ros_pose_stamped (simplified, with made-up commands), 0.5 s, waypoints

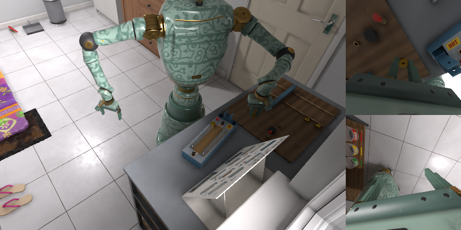R 103 -523 682, 0 0 -100, -56 -83 0, 110. L 460 226 898, 0 0 -100, -34 -94 0, 23. Base. Camera 1175 -427 1798, -65 19 -73, 24 97 3
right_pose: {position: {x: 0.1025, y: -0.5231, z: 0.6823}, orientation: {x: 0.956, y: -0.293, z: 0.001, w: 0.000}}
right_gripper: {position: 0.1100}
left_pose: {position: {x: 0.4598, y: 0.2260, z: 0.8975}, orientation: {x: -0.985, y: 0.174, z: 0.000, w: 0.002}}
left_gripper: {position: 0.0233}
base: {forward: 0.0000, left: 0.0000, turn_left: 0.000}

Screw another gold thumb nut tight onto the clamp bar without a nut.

right_pose: {position: {x: 0.1024, y: -0.5232, z: 0.6822}, orientation: {x: 0.956, y: -0.293, z: 0.002, w: 0.000}}
left_pose: {position: {x: 0.4762, y: 0.1651, z: 0.9092}, orientation: {x: -0.989, y: -0.146, z: 0.000, w: 0.000}}
left_gripper: {position: 0.0000}
base: {forward: -0.0001, left: 0.0002, turn_left: 0.000}
